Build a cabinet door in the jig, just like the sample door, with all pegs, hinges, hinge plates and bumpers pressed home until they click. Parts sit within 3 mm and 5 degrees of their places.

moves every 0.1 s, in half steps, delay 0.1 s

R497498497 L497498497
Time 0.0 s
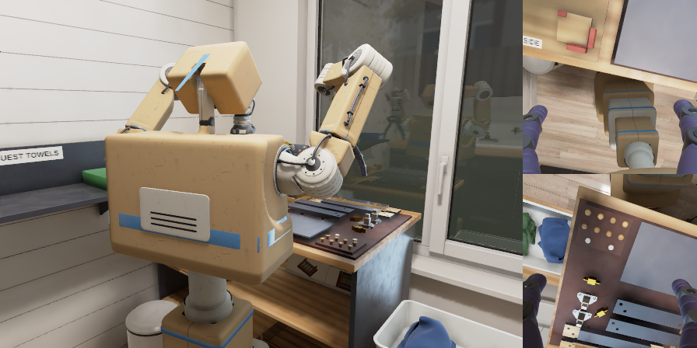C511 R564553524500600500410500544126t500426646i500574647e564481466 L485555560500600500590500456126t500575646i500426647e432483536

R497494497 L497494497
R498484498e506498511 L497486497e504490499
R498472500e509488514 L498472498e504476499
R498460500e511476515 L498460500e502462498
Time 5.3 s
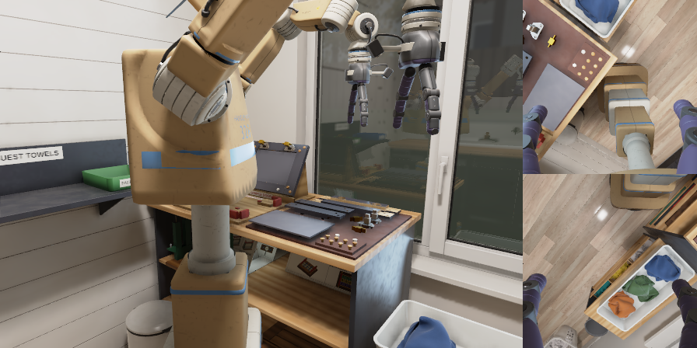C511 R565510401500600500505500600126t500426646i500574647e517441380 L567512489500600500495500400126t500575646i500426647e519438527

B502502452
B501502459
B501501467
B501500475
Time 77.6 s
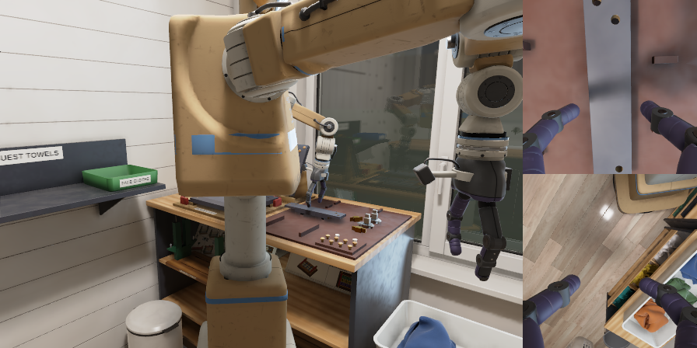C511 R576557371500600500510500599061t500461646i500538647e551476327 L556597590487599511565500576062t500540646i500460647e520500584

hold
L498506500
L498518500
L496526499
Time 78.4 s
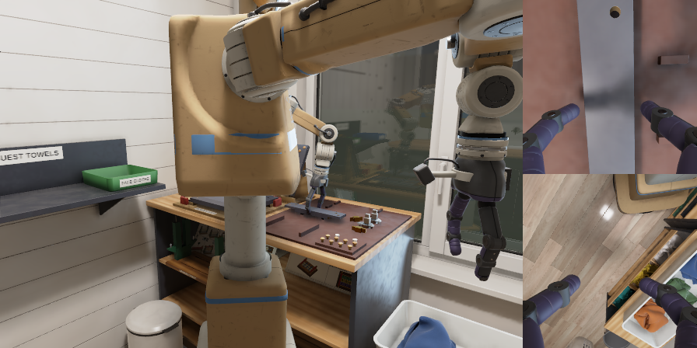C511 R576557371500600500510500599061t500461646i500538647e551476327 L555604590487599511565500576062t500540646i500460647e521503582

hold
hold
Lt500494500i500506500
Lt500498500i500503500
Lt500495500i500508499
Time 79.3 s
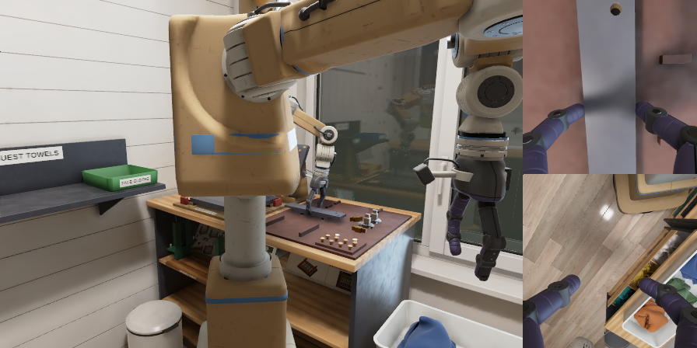C511 R576557371500600500510500599061t500461646i500538647e551476327 L555605590487599511565500576049t500532646i500466647e521504582

Lt500493498i500512497
Lt500491498i500517496
hold
Lt500490498i500516497
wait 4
L496496499
hold
hold
hold
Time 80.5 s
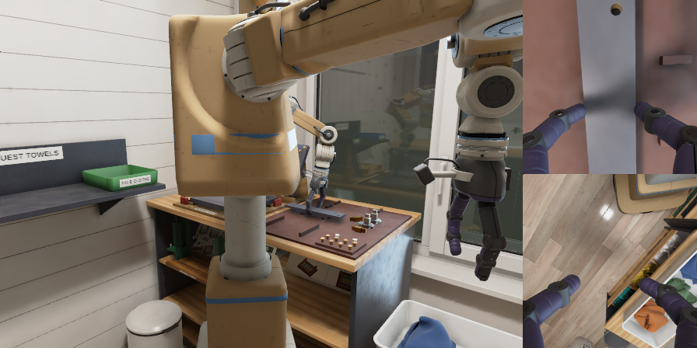C511 R576557371500600500510500599061t500461646i500538647e551476327 L555605590487599511565500576047t500532646i500469646e521504582

L498478500
L494462501502502500500
L479450510502516500500
L459450518500534500500
L440454522500550500500
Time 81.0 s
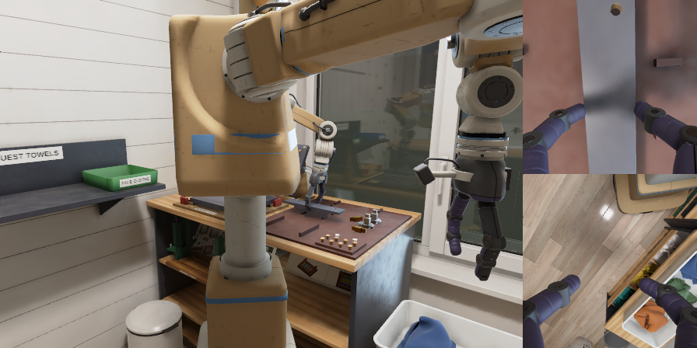C511 R576557371500600500510500599061t500461646i500538647e551476327 L553598592488598513571499571047t500532646i500469647e515498586

L429462517500560500500
L422470510500566500500
L423474498498566502500
L425480486500564502500
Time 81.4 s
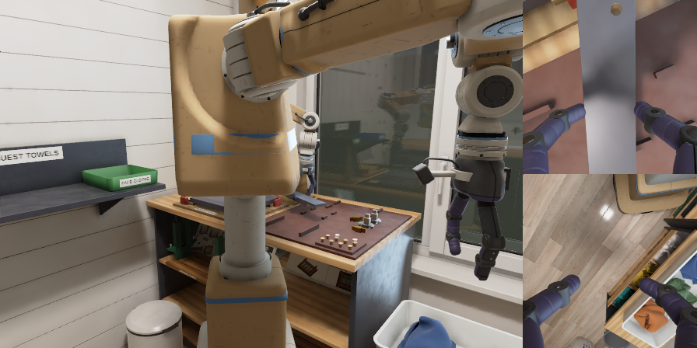C511 R576557371500600500510500599061t500461646i500538647e551476327 L541592595494598517591499540047t500532646i500469647e501493590

L431486477500558500500
L446496476500546500500
L463504480498530500500
L482504488498514500500
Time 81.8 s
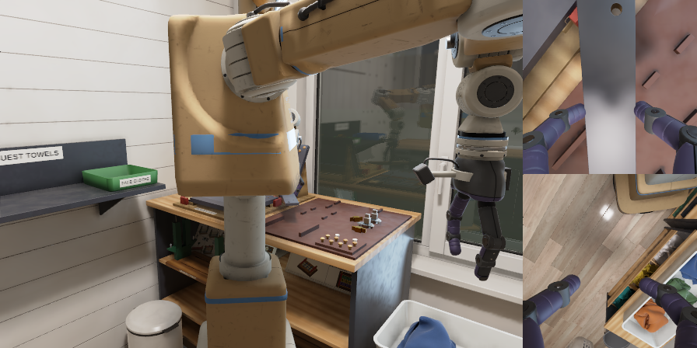C511 R576557371500600500510500599061t500461646i500538647e551476327 L528589592500598518600499501047t500532646i500469647e487487591

hold
hold
hold
B500501501
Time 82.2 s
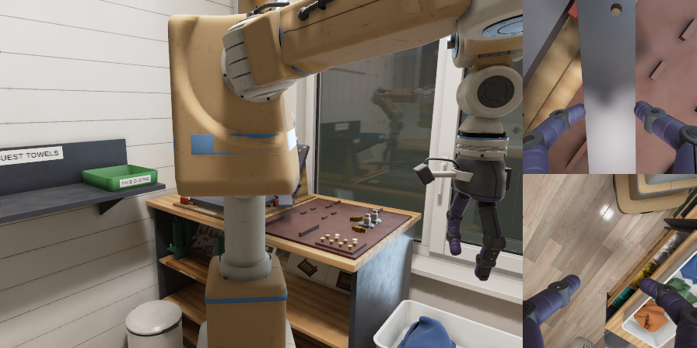C511 R576557371500600500510500599061t500461646i500538647e551476327 L526590590502598517600499494047t500532646i500469647e485486591

B496505509
B488514523
B480524540
B474531552
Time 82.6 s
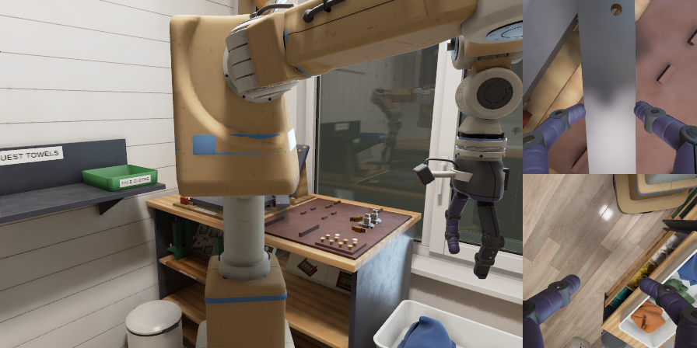C511 R577558374499600500507500600061t500461646i500538647e552476331 L520590593501598518600500498047t500532646i500469647e478486593

B470534558
B470535559
B474531552
B480524541
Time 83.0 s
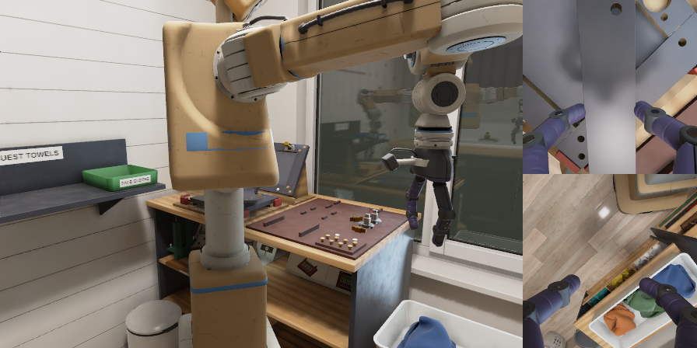C511 R573557403500600500492500600061t500461646i500538647e557476354 L483591609499599517599499513047t500532646i500469647e443486601

B487515525
hold
hold
hold
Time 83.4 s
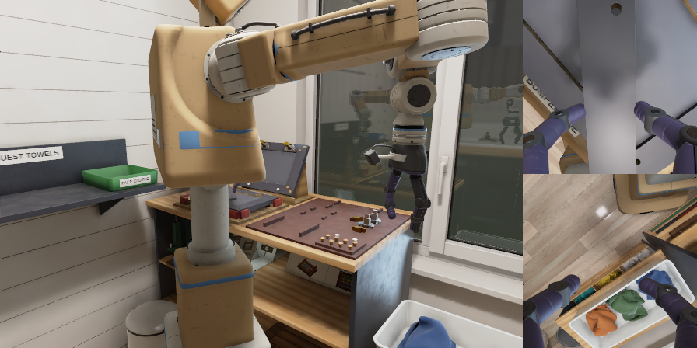C511 R571557415500600500484500599061t500461646i500538647e558476366 L464590614497599517598499521047t500532646i500469647e425486604

hold
hold
hold
hold
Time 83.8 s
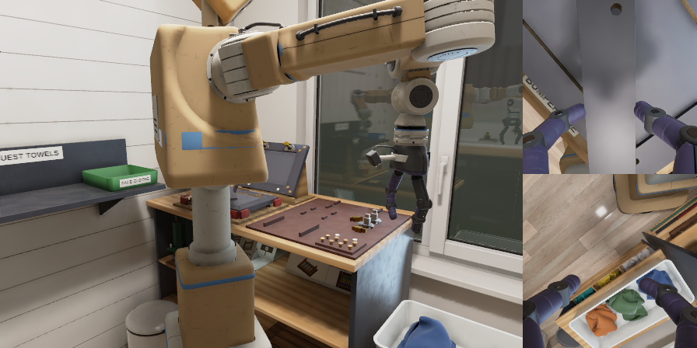C511 R571557415500600500484500599061t500461646i500538647e558476366 L464590614497599517598499521047t500532646i500469647e425486604

hold
L492484510500508500500
L480476528500518500500
L462480555500534500500
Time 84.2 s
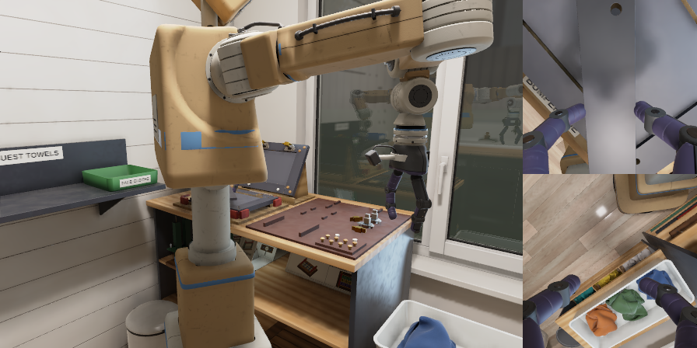C511 R571557415500600500484500599061t500461646i500538647e558476366 L464590615497599517598499519047t500532646i500469647e424486603

L450490573500546500500
L440498591500554500500
L438504597502558498500
L436510601502562498500
